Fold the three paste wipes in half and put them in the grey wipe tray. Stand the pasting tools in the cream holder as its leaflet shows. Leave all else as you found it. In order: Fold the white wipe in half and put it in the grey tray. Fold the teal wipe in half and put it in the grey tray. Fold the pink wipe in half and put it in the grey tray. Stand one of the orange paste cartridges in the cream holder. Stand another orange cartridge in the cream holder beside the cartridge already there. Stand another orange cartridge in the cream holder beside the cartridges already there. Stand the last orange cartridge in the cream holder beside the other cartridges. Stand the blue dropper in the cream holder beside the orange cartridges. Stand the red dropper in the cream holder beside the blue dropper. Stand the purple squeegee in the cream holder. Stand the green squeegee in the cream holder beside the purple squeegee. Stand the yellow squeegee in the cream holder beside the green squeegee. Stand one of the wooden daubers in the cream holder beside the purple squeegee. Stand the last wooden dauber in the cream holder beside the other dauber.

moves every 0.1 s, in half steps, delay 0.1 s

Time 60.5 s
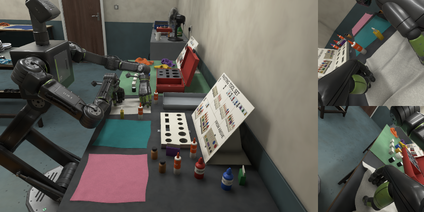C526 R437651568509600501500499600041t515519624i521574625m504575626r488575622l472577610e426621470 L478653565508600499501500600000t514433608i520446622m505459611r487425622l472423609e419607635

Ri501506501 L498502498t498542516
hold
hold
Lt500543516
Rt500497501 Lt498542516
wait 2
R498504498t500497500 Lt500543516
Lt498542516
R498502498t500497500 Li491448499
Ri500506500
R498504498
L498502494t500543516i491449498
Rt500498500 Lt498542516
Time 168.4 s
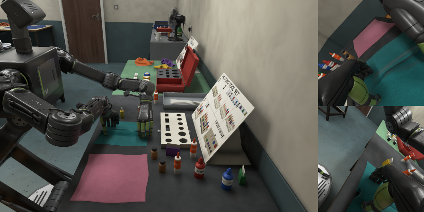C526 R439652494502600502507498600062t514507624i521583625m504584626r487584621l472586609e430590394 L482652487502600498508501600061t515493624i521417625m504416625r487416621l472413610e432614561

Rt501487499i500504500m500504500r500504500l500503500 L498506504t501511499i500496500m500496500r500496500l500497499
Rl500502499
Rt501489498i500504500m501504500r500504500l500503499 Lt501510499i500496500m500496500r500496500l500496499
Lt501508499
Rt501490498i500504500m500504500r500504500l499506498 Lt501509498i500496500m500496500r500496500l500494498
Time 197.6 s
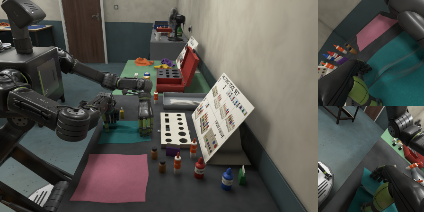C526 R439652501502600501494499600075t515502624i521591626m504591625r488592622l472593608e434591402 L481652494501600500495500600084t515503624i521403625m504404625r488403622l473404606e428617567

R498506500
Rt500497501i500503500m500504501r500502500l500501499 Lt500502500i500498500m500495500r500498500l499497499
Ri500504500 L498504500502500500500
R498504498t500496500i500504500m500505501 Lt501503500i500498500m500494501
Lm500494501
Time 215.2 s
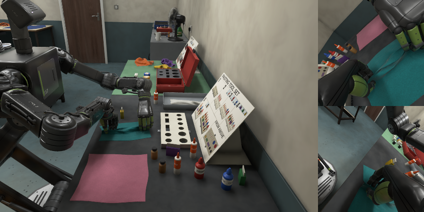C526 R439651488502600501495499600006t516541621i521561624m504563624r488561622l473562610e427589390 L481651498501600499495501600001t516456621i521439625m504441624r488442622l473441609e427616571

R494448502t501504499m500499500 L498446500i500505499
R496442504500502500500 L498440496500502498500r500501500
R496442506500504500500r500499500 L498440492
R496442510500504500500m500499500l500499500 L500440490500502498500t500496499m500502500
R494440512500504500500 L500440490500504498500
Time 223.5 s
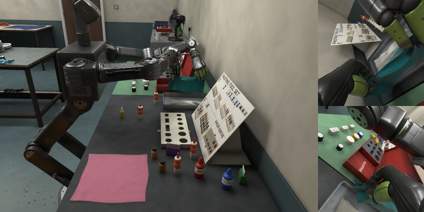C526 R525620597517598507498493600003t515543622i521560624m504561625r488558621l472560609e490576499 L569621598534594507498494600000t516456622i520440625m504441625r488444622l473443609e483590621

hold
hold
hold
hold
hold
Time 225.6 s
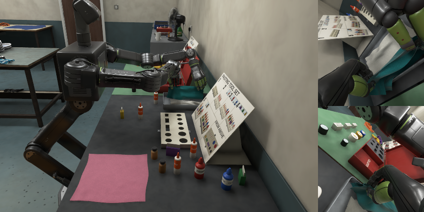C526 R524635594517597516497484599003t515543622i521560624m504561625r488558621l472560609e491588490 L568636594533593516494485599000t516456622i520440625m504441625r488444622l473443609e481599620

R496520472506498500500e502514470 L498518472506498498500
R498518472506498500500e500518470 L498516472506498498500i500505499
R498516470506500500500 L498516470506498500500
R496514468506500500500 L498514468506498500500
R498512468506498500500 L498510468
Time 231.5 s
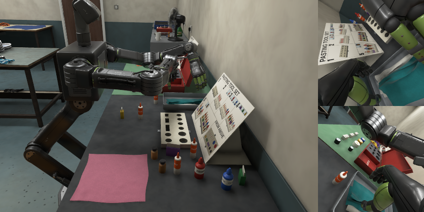C526 R515615570513598515498485599065t514507624i521587626m504587625r487587622l472589609e492575466 L558618570527595515495485599064t515493624i521414626m504413625r488413621l472411609e484594616

R458462512484502508500r500501500l500501500 L460472506484504512500
R466468512488500506500 L468476504486502508500
R480484506 L482488502
R492494500498500500500 L494496498498502502500
L498498496
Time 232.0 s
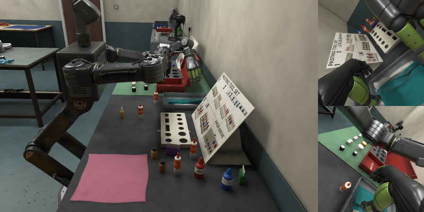C526 R508610573509599506499494600066t514507624i521587626m504587625r487588622l472590609e492568471 L551613571522597506498495600065t515493624i521413626m504413625r488412622l472410609e483595620

hold
R500498498500500500500t501501500r500497500l500497500 L498498500t500497500i500503500m500503500r500503500l500503501
R504504502t501506500i500498500m500499500 L504504504t501495500i500501500m500501500
R510514506498500500500t500505500i500496500m500495500r500496500l500495500 L510512506498500498500t500496500i500503500m500504500r500504500l500506500
R518524508496500502500t500505500i500496500r500495500l500495500 L516520506498500496500t500496500i500503500m500505500r500505500
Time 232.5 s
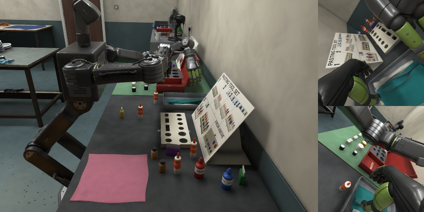C526 R510611573509599505499495600060t515511624i521585626m504585625r487585622l472586609e493569472 L552615572522597505499495600060t515489624i521415626m504415626r488415622l472414610e483595619

R522528510t500504500i500491500m500490500r500495500l500495500 L520524508498500494500t500496500i500509500m500511500r500510500l500509500
R522530512498500500500t500504500i500495500m500495500r500495500l500495500 L520526510496500494500t500496500i500509500m500505500r500505500l500505500
R522532510496500500500t500509500i500491500m500490500r500490500l500495500 L520528510496500494500t500491500i500509500m500506500r500505500l500505500
R520534510t500509500m500495500r500495500l500495500 L518530510498500494500t500490500i500506500m500506500r500505500l500504500
R520534508498502500500t500510500i500490500m500494500r500495500l500495500 L518532508498502494500t500489500i500507500l500505500
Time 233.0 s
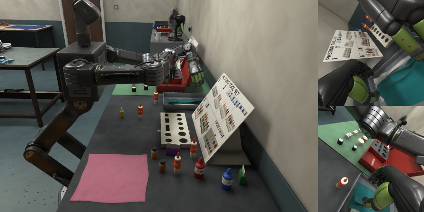C526 R516619576507600502499499600042t515518624i521575626m504574626r487575622l472578609e493573477 L558622574526597502499498600042t515482625i521426626m504425626r488423622l472423609e482598619

R518536506t500503500i500494500m500494500r500495500l500495500 L518532506498502494500t500496500i500506500m500506500r500506500l500505500
R518536506498500500500t500503500i500494500l500495500e498518518 L516532506t500496500i500507500m500506500r500506500l500505500
R516538504t500503500i500495500m500494500r500495500l500495500e498520518 L514532506500500496500t500496500m500506500r500506500l500505500
R514536502t500504500i500494500m500494500r500495500l500495500e498520512 L512532506500500496500i500505500m500506500r500506500l501505500
R512538500t500504500r500495500l500495500 L510534504500500496500t500495500m500505500r500506500l501505500
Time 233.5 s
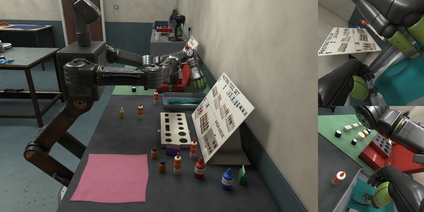C526 R521630578507600500499500600025t515526624i521565626m504566626r487568622l472570609e493578482 L563631577530595500500500600023t515473625i521435626m504435626r488433622l472431609e482600617

R512538500t500504500i500496500m500495500r500495500l500495500 L508536504500500496500t500498499i500503499m500501499r500506500l500506500
R510536502t500504500i500497500r500495500l500495500 L508534502500500496500t500493498i500505498m500502499
R510540500t500504500i500497500m500497500r500495500l501495500 L508536502500500496500t500499500i500501500m500501500r500503500l500504500
R508538498t500505500 L506532502t500496500i500502500m500502500
R506534498t500503499i500497499m500498499 L504530502t500499501i500501501m500503500
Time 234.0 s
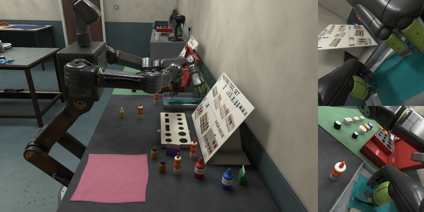C526 R524641578507600500499500600013t515532624i521559626m504559626r487560622l472562609e492585485 L566641578533594500500500600013t515467624i521440625m504439625r488440622l472438609e481604616

R504526498t500507498i500495499m500497499 L502524500502500498500t500501500i500501500m500501500
R502518498t500502500i500499500m500499500 L502516498t500496499i500503499m500502500
R500508498t500505499i500498499m500499499 L500508498t500498500i500501500m501500500
Rt499498501i500502500m500501500 Lt500493498i500503499m500501499r500505500l500505500
Lt501491497i500505499m500502499
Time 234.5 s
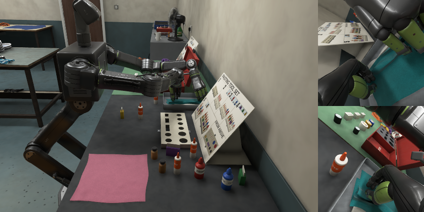C526 R526647578507600500499500600004t515538623i521556625m504557624r488559622l473561609e492590486 L567647578534594501500499600006t515463624i521443625m504441625r488442622l472440609e481606614

Lt500501500i501500500m499500500r500505500
Lt500499500i500501500m500501500
Lt500495499i500502499m500502500
R498498498 Lt501492498i499504499
Lt499506502i500496501m500499501r500495500l500495500
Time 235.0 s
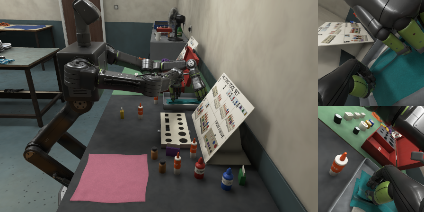C526 R525647578507600500499500600008t515535624i521558625m504558625r488559622l473561609e492590486 L567647578534594501500499600000t516457622i521446624m504443624r488447622l472444609e481606614

hold
hold
R496500498 L496498498
hold
R498500498 L498500498
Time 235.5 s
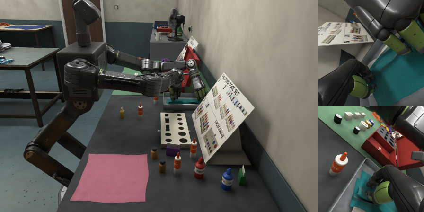C526 R525647578507600500499500600008t515535624i521558625m504558625r488559622l473561609e492590486 L567647578534594501500499600008t515465624i521442625m504442625r488442622l472439609e481606614

R498500498 L498500498
R498500498 L498500498
R498500498
R498500498 L496500498
R498500498
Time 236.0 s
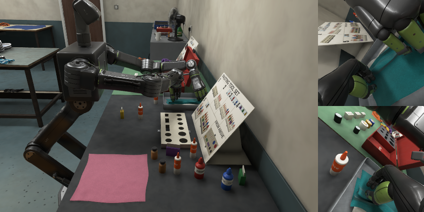C526 R525648579507600500499500600008t515535624i521558625m504558625r488559622l473561609e492590486 L567648578534594501500499600008t515465624i521442625m504442625r488442622l472439609e481606614

R498500498 L498500498
R498500498
R498502498 L498498498
hold
R498500498 L496500498
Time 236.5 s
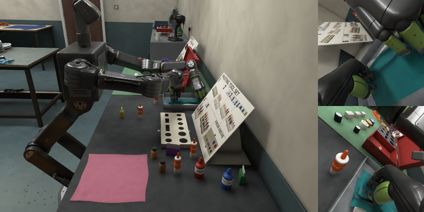C526 R525648578507600500499500600008t515535624i521558625m504558625r488559622l473561609e491591487 L567648578534594501500499600008t515465624i521442625m504442625r488442622l472439609e481606614

R498500496 L496502496
R498500494 L498500494
R498500490 L498500492
R496500490 L498500492
R496502492 L496500492
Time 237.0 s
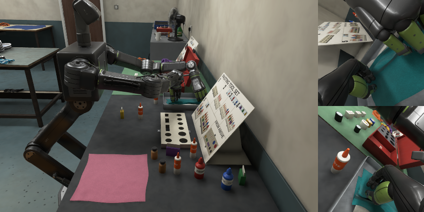C526 R525649577507600500499500600008t515535624i521558625m504558625r488559622l473561609e491591486 L567649577534594501500499600008t515465624i521442625m504442625r488442622l472439609e481607613

R498502492 L496498492
R500500492 L498500492
R498500490 L498500490
R498500490 L498500490
R498500490 L498500492
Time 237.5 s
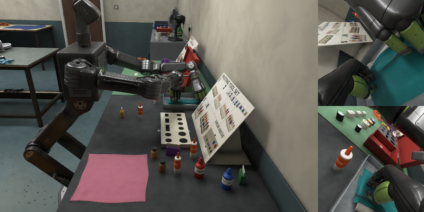C526 R525650576507600500499500600007t515536624i521558625m504558625r488559622l473561609e492592484 L567649576534594501500499600008t515465624i521442625m504442625r488442622l472439609e481607612

R498500492 L498500492
R498500492t501499501 L496498492
R498500490t501498501 L496500492
R498500490 L498500492
R498500490t501496501i500500501 L498500490
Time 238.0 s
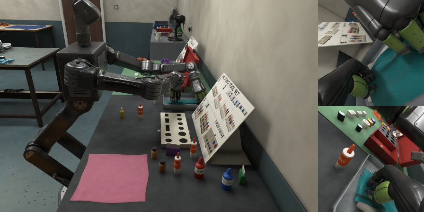C526 R525650574507600500499500600006t515537624i521558625m504558625r488559622l473561609e492592482 L567650574534594501500499600008t515465624i521443625m504442625r488442622l472439609e482607611

R498500490t500496501 L498498490
R498500490 L498500492
R498502490t500495501 L498498492i500498501
Ri500500499
R500500496t500495501 L498500496i500497501
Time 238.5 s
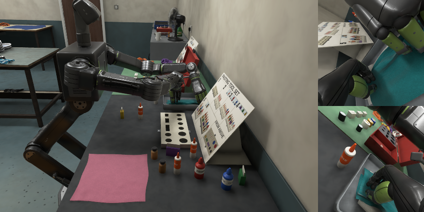C526 R525650573507600500499500600007t515537624i521559626m504558625r488559622l473561609e492592480 L567650572534594501500499600008t515465624i521443625m504442625r488442622l472439609e482608611

R500500496t500495501
Ri500499500
Rt500495501 Li501496501
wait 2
R498488496 L498486500i500496502
R498474496t499493501i500503500m500502501r500502500l500502500 L498474502
R494458498t500495501 L498474512i500498501
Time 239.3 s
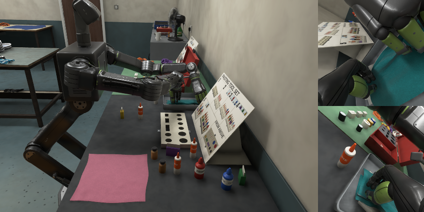C526 R525648572507600500499500600011t515533625i521558625m504558625r488559622l473561609e492591480 L567649572534594501500499600009t515465624i521440626m504442625r488442622l472439609e482607611

R488450500t500496499i500506500m500506500r500506500l500506500 L498484524i500502499
R482446500i500506500m500507500r500506500l500506500 L500492538
R474446500t500499499m500505500 L502494544i500502499
R472446498t500495500i500507500m500507500r500506500l500506500e504464490 L502496532
R474448496r500505500l500505500 L500500516
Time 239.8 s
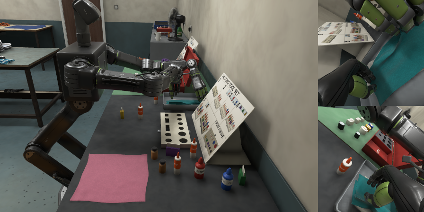C526 R522637572507600500499500600023t515528624i521565625m504565626r487566622l473568609e493585478 L568646580534594501500500600008t515465624i521441626m504442625r488442622l472439609e482605614

R474448490502500502500t500492500i500508500m500508500r500508500l500508500 L498502504
R472448488t500495500i500504500m500504500r500505500l500505500 L498504502
R474454488502500502500t500493500i500507500m500507500r500507500l500507500 L498504502
R476460490i500504500m500504500r500504500 L498506500
R480466490502500502500t500495500i500505500m500505500r500505500l500505500 L498504500
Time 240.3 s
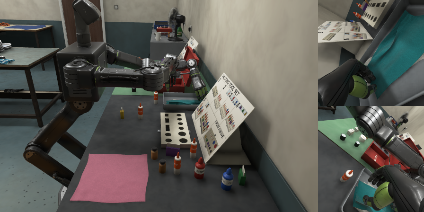C526 R515623571506600501500499600043t515518624i521576625m504576625r487576622l473578609e493576472 L568648583534594501500499600008t515465624i521442625m504442625r488442622l472439609e482605614

R484474490 L498504498
R490486494500500502500
hold
hold
R498498498
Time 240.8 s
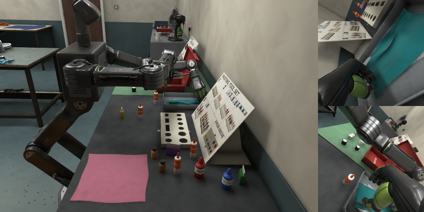C526 R512619569505600502500498600050t515515624i521579625m504579625r487580622l473582609e493575471 L568649583534594501500499600008t515465624i521442625m504442625r488442622l472439609e482605614

hold
hold
L496498498
L496500500
hold
L498500498
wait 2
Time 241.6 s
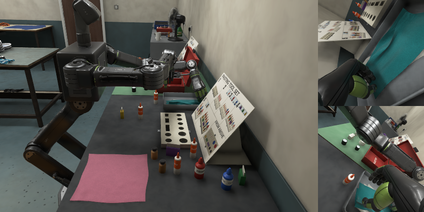C526 R512619569505600502500498600050t515515624i521579625m504579625r487580622l473582609e493575471 L568649583534594501500499600008t515465624i521442625m504442625r488442622l472439609e482605614

L498498498
L498500498
hold
L496500498
hold
L498500496
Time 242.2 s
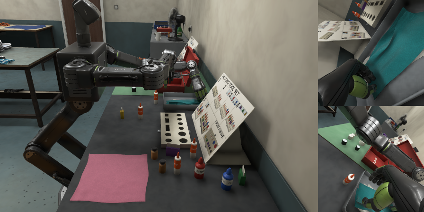C526 R512619569505600502500498600050t515515624i521579625m504579625r487580622l473582609e493575471 L568650583534594501500499600008t515465624i521442625m504442625r488442622l472439609e482605613

L498498494
L498498492
L498500492i500498501
L498500492i500497501
L496498492
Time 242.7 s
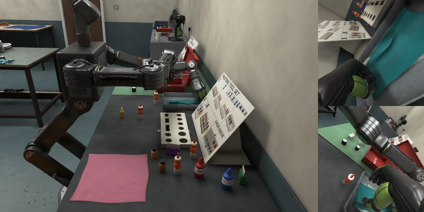C526 R512619569505600502500498600050t515515624i521579625m504579625r487580622l473582609e493575471 L568650582534594501500499600007t515465624i521444625m504442625r488442622l472439609e482606613

L496498492i500496501
L498500494i500496501
L498500492i500496501
L498498492
L498498492
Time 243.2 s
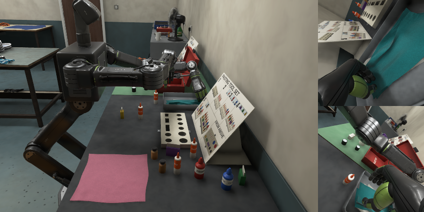C526 R512619569505600502500498600050t515515624i521579625m504579625r487580622l473582609e493575471 L568650580534594501500499600008t515465624i521442625m504442625r488442622l472439609e482606612

L498498492
L498498492i500496501
L498498492
L498498492i501497501
L498498492
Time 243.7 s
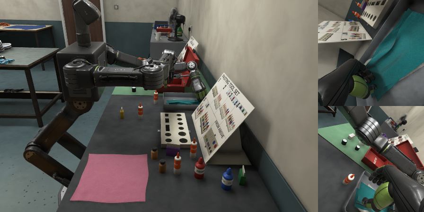C526 R512619569505600502500498600050t515515624i521579625m504579625r487580622l473582609e493575471 L568650579534594501500499600009t515465624i521441626m504442625r488442622l472439609e482606612

hold
L498500496
Li500498500
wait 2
Li500498501
R498490498t500498500i500502500m500502500r500502500l500502500 L496488498
R498476500 L496470498
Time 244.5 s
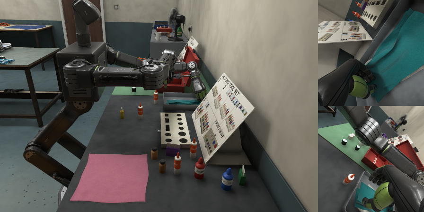C526 R512619569505600502500498600050t515515624i521579625m504579625r487580622l473582609e493575471 L568650578534594501500499600008t515465624i521441625m504442625r488442622l472439609e482606611

R494466498t500496500i500504500m500504500r500503500l500503500 L494448496t500503500i500496500m500497500r500496499l500497500
R488466494e498476494 L490432490498498502500i500499500
R480470490t500496500i500504500m500504500r500504500l500503500e498480490 L480426482498498506500t500509500i500493499m500491500r500490500l500491500
R474476486r500503500e498484488 L470424474500500508500m500492500
R472480484t500497500i500502500m500502500r500503500l500502500 L464424470500500510500t500510500i500491500m500490500r500491500l500490500
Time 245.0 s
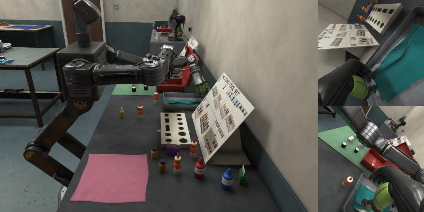C526 R510611569505600502500498600060t515510624i521584625m504584625r487585622l472587609e492569469 L565635576531595500499500600020t515471624i521435625m504435625r488434622l472433609e483602615

R476484484 L460430470500500512500t500508500i500492500m500492500r500493500l500492500
R478486484t500498500i500502500m500502500r500502500l500502500 L458432470500500514500t500509500i500491500m500491500r500491500l500491500
R478488484498500502500r500501500 L454434470500500516500t500509500i500492500m500492500r500491500l500492500
R480490486498500504500r500501500 L450438473498500516500t501509500i500492500m500492500r500492500l500492500
R484492486 L450446475498500516500t501508500i500492500m500492500r500493500l500493500
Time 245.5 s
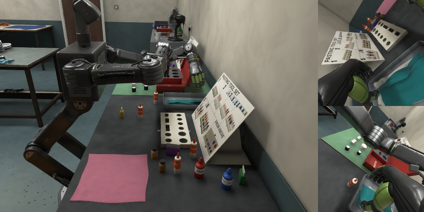C526 R504608565504600501500499600065t514507624i521587625m504587625r487587622l472590609e492567465 L554617568519598500499500600047t514484624i521422625m504422625r488421622l472419610e484597615

R486494488500500502500 L456458478500500514500t500508500i500492500m500492500r500492500l500493500
R488496490500500502500 L464466480500500512500l501496500
R490498492 L476478486500500508500r500497500l501498500
R496498496500500502500 L488488494
L496496498500502502500
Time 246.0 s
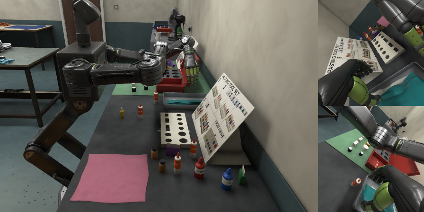C526 R501607562502600501500499600065t514507624i521587625m504587625r487588622l472590609e491567463 L545609564510600500499500600065t515493624i521413625m504413625r488412622l473411609e485595615

R498498500
hold
R500502502498500498500t501504500i500498500m500499500r500499500l500499500
R506506508496500496500t501508500i500496500m500498500
R512510516496500492500t500502500i500499500m500499500r500496500l500496500
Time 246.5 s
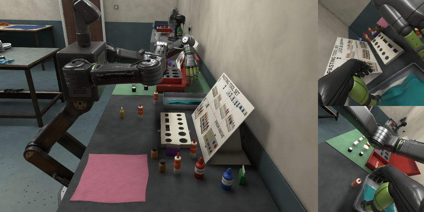C526 R501607563502600501500499600065t515508624i521587625m504587625r487588622l472589609e491567463 L545609564509600500500500600066t515493624i521413625m504413625r488412622l473411609e485595615

R516516520494500490500t500505500i500496500m500497500l500497500
R520520522494500490500t500501500i500496500m500495500r500495500l500495500
R520522524494500490500m500495500
R518524524492502490500t500503500m500499500r500495500l500495500
R518524522492502490500i500497500m500496500r500496500l500497500
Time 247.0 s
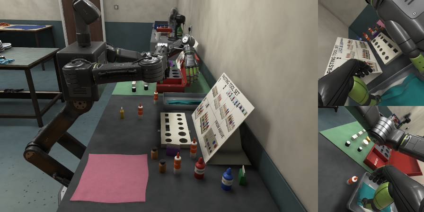C526 R507612568510599495500505600053t515514624i521581625m504582625r487582622l472583609e492567471 L545609564509600500500500600066t515493624i521413625m504413625r488412622l473411609e485595615

R518526522494500490500t500504500i500495500m500495500r500495500l500496500
R516528520496500490500t500503500i500495500m500495500r500496500l500497500
R516526518496500492500t500504500i500495500m500495500r500495500l500495500
R514526518496500492500t500504500i500496500m500495500e500506532
R514528518496500494500m500498500r500495500l500495500e498502528
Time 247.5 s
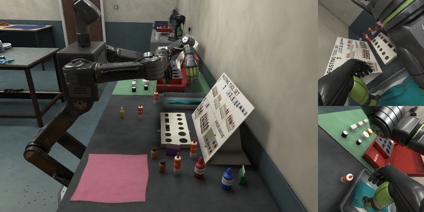C526 R512620574518598489502511599042t515518624i521575625m504576625r487575622l472577609e493568480 L545609564509600500500500600066t515493624i521413625m504413625r488412622l473411609e485595615

R512528516498502494500t500503500i500496500m500496500l500497500e498508522
R512530514t500504500i500495500m500495500r500495500l500496500e500522520
R510530512498500496500t500505500m500495500r500497500e500542516
R508530510t500505500i500495500m500495500r500496500l500496500
R506532510t500502500i500499500m500499500
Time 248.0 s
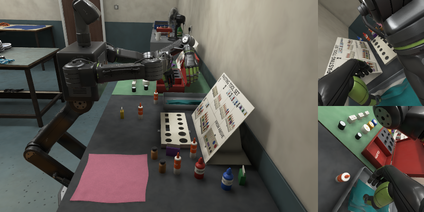C526 R516628579522597486503514599030t515524625i521568625m504569626r487568622l472571609e493573487 L545608564509600500499500600066t515493624i521413625m504413625r488412622l473411609e485595615

R508530510t500504499i500497499m500498499r500496500l500496500
R506532510t500504500i500497500m500496500
R506536508t499504500i500496500m500495500r500496500l500496500
R506536506t499503500i500497500m500496500e496542512
R504536506t500504500i500496500m500496500r500496500l500496500e494546510 Le500496502
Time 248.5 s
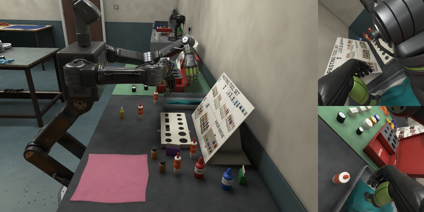C526 R519639582522596485503514599018t515530624i521563625m504563625r487563622l472565609e492582491 L545609564509600500500500600066t515493624i521413625m504413625r488412622l473411609e485595615

R502532504t500502500i500499500m500499500
R502524504t501506498i500497499m500498499l501497500
R500522500t500501500i500499500m500499500r500499500
R500514500t500505499i500497500m500498500
Rt500508498i500496499m500498499
